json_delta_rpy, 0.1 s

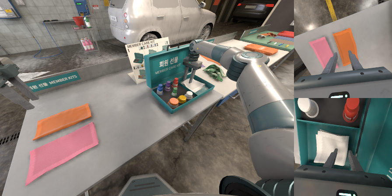R 768 -424 882, -8 -4 -100, 90 43 -8, 46. L 478 447 1041, 0 0 -100, 96 26 0, 46. Base. Head -7 45. Camera 136 -9 1350, 70 -9 -71, -12 -99 0

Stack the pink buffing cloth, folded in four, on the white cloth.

{"right": {"position": {"x": -0.5, "y": -0.2, "z": 8.0}}}
